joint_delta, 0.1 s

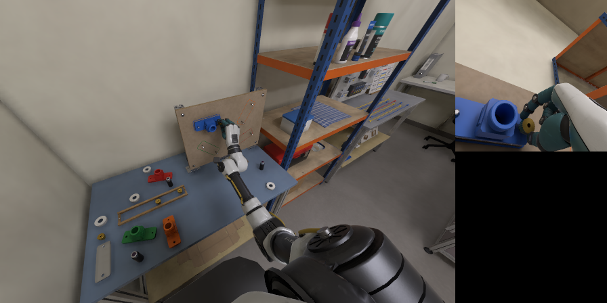R joints 18 11 84 35 25 -7, 642 -337 1145, 100 -1 0, 0 -31 95, 2, tips 2 34 124, 28 59 125, 7 44 74, -10 41 65, -21 40 59. Torso joints 434. Base. Head -30 42. Camera 65 -46 1544, 64 -37 -67, -50 -87 0

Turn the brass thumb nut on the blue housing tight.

R500500500500500500498t506504500i497496499m500500499r500500500l500500500 B500500500
